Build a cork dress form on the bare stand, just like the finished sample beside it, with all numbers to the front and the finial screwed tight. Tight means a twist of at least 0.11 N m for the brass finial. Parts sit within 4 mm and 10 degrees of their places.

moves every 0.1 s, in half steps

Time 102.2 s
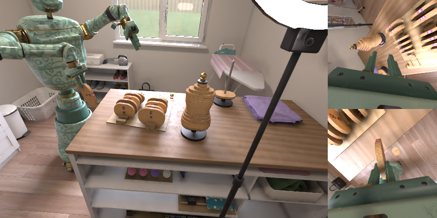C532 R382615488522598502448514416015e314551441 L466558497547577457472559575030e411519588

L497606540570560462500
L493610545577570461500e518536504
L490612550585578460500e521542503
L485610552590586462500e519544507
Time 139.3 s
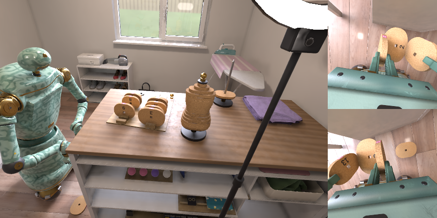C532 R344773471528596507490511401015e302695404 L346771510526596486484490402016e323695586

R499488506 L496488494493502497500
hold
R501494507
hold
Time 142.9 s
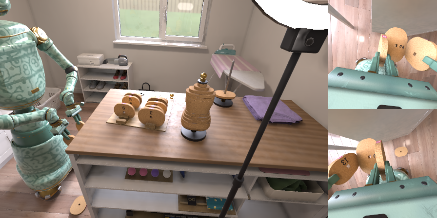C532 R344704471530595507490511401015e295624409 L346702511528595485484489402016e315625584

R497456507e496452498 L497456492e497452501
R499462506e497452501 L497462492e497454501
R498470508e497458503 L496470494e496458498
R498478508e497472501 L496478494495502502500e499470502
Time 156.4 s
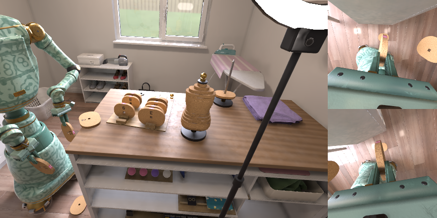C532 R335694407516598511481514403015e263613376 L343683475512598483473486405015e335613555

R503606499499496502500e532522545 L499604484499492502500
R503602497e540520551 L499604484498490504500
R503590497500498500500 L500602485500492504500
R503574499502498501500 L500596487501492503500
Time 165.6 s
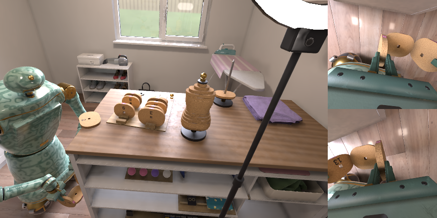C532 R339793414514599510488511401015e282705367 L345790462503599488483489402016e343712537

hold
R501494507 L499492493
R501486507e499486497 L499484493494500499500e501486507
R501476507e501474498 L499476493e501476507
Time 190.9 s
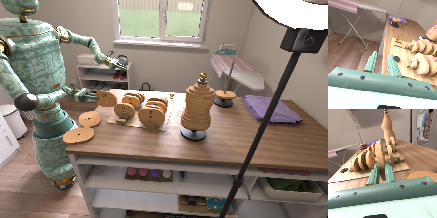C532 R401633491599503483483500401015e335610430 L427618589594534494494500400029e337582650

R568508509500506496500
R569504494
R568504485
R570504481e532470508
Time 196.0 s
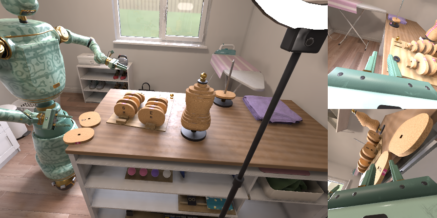C532 R370651445598514511497573432037e302590393 L427618588594534494494500400029e337582650

R459526441534492502500e466474482
R469518444536490503500
R478512448537490501500
R484508449537490501500
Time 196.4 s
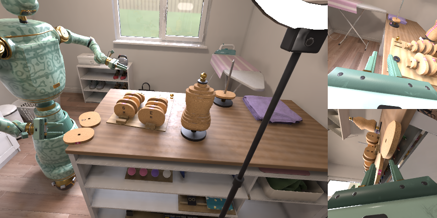C532 R364655433597512522500588453037e296585390 L427618588594534494494500400029e337582650

R488506450537490501503
R496502452536488503500
R499498453536488503500
R503496455534488502500
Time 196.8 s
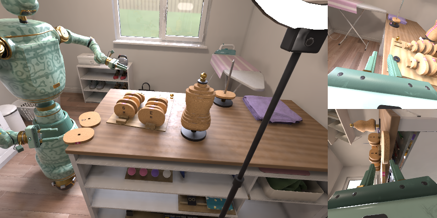C532 R363655423594507533500597478040e293583389 L427618588594534494494500400029e337582650

R505494456535490501500
R508492459532490502500
R508494468528492502500
R507496481515496500500
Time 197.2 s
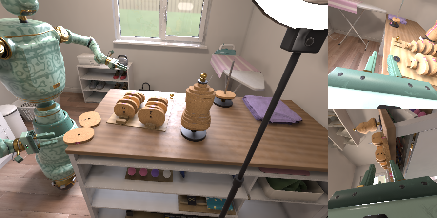C532 R365654415592500540500600499040e294584389 L427618588594534494494500400029e337582650

hold
R500498500500500500500
hold
R502500501
R512512508
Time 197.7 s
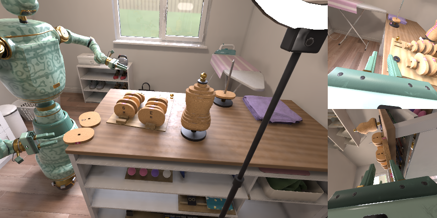C532 R365654415592500540500600500040e295584389 L427618588594534494494500400029e337582650

R523524517500502500496
R532522521
R536512518500500500496e530514512
R539504516
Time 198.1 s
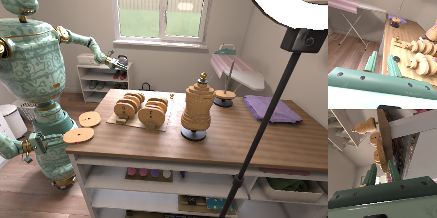C532 R372658419592500540500600500032e300589392 L427618588594534494494500400029e337582650

R537502515
R524502511
R509500504
hold
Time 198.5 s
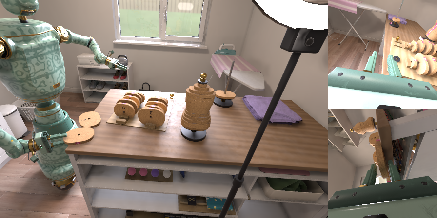C532 R377659421592500540500600500032e303590393 L427618588594534494494500400029e337582650

hold
R498498499500500500468
hold
hold
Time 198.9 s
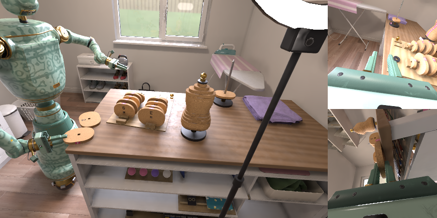C532 R376659421592500540500600500015e303590393 L427618588594534494494500400029e337582650

hold
R500496500
R502478501
R503458503498502499500
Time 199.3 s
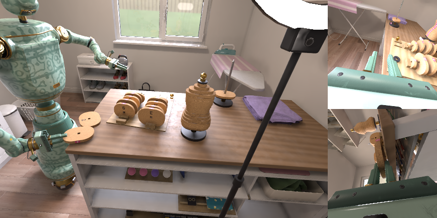C532 R377656421592500539500600500015e302588392 L427618588594534494494500400029e337582650

R514454513488504497500
R527456523478506494500
R538460533470508493500
R542464537467510491500
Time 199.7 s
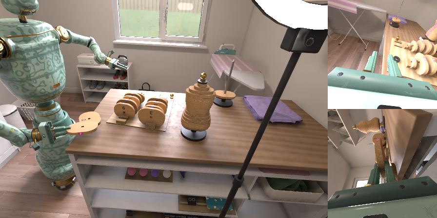C532 R383647427594503534503598482015e301582389 L427618588594534494494500400029e337582650

R543466540467510491500
R543464540466510493500e522492501
R543462540464510492500e525492503
R543460541464510492500e524496505
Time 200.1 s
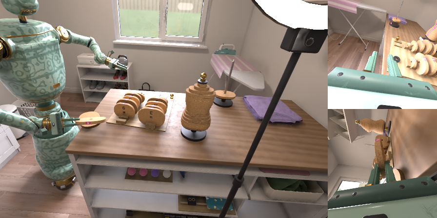C532 R393640435597505526507590457015e305580390 L427618588594534494494500400029e337582650

R544458544463508494500e530496507
R545456545463508494500e536494508
R545452547463506494500
R544450549464506497500
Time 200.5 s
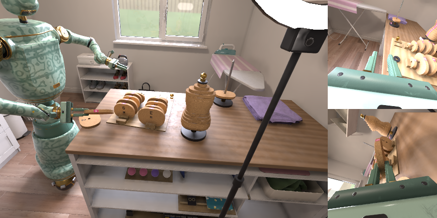C532 R402630445598507519507575435015e312579391 L427618588594534494494500400029e337582650

R546444554463504499500
R543438559462502500500
R542434563463500505500e560466519
R542432567464498508500e571456528
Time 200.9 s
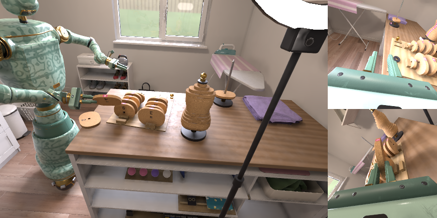C532 R412617458598513515505555417015e323575395 L427618588594534494494500400029e337582650

R542440572464500508500
R543452575464502508500
R544468577463508505500
R546482578464512501500e591496585
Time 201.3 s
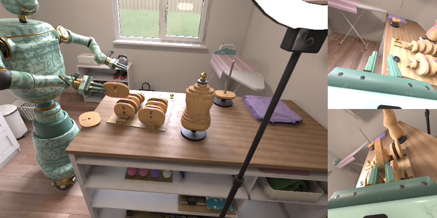C532 R421608474598520507500531405015e340569406 L427618588594534495494500400029e337582650

R544496577467516500500
R543508575469518497500
R540522571469518495500
R538534566472518494500
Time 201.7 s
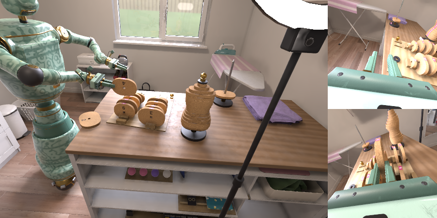C532 R431610490598517489488508401015e355574428 L427618588594534494494500400029e337582650

R527550547480514495500
R513566528488510497500e509546566
R506572511e500540544
R501570503499502497500e496536529
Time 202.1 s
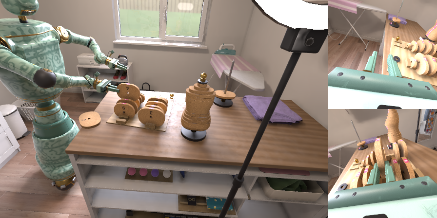C532 R434624496597514482482500402015e358583443 L427618588594534494494500400029e337582650

R499568497
R499558497
R498532499
hold
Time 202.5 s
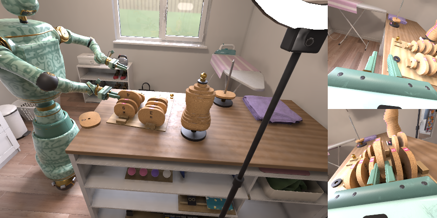C532 R434633496597514482482500402015e357589447 L427618588594534494494500400029e337582651

hold
hold
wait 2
R499508497
R499516497498500499500
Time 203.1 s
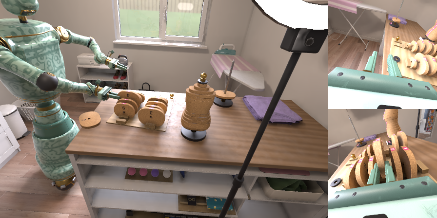C532 R434635495597514482482500402015e357590447 L427618588594534494494500400029e337582650

R498520499
R500520500
R500522500
R497524501
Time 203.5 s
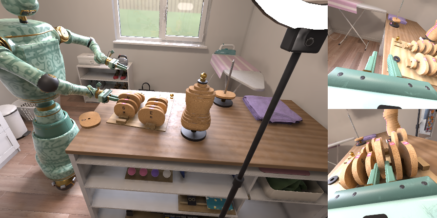C532 R434639495597513482482500402015e356592449 L427618588594534494494500400029e337582650

R500522500
R498520499
R498512499
hold
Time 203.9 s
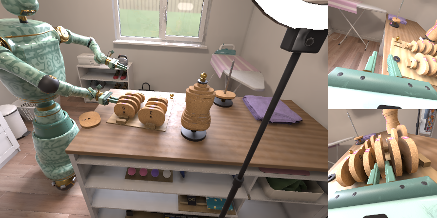C532 R434643495598513482482500402015e355594451 L427618588594534494494500400029e337582650

hold
R500500500501500503510
hold
hold
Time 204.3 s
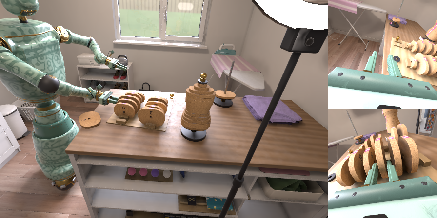C532 R434643495597514482482500402025e355594450 L427618588594534494494500400029e337582650

hold
R496498500
R481496502
R466492507e495502487
R454488505502498501500e493500477
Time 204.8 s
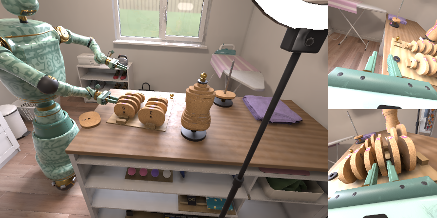C532 R430642496597515482482500402025e355594449 L427618588594534494494500400029e337582650

R449486501508496502500e490500465
R448482489518492504500
R448478479527488508500
R447478471531486510500
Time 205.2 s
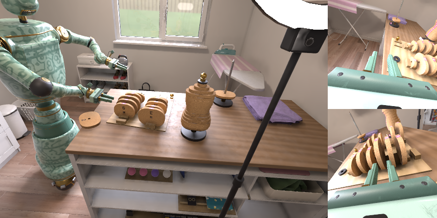C532 R419639494597520490487511401025e352593437 L427618588594534494494500400029e337582650

R445478471533486509500
R448480470534486507500
R451484469534486507503e469464424
R450488464534486507500
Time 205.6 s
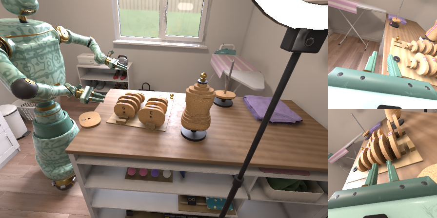C532 R408635487596527506496534406026e346587420 L427618588594534494494500400029e337582650

R451490462534486507503
R453492459535486505500
R456496456536486503503
R460500453535488501500
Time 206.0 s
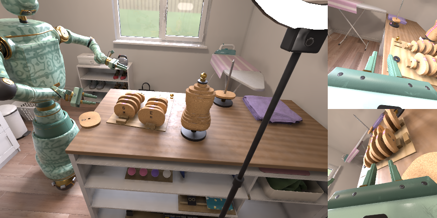C532 R398633479594527522503557418032e335581405 L427618588594534494494500400029e337582650

R461506451535488501500e423492443
R463510450535488501500
R464514448537488501505
R467518452536486503500e424500465
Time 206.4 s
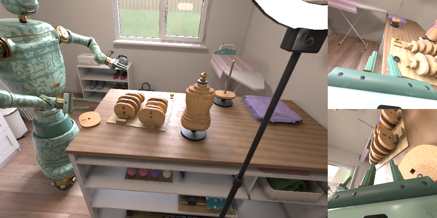C532 R390635468591521536508576436037e320579395 L427618588594534494494500400029e337582650

R467520456533484504500
R467522461533484504500
R469522466532484506500
R469524471532482508500
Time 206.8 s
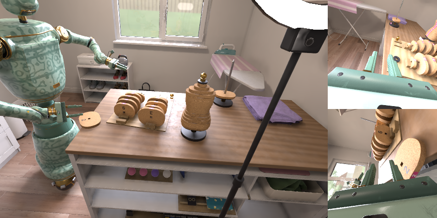C532 R384640459585514551511590457037e309579390 L427618588594534494494500400029e337582650

R469526472531480510503
R470526475531480510500
R471526478530480512500e497514503
R472526480528480511500
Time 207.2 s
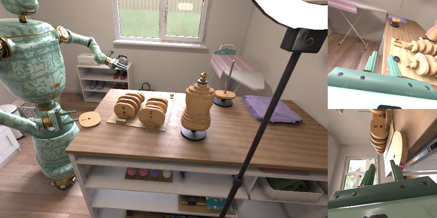C532 R377646454576508565508598480040e307581390 L427618588594534494494500400029e337582650

R473526483528478511500
R475524487525480512500
R479522488521484512500e502524510
R487512494513490506500e495518506
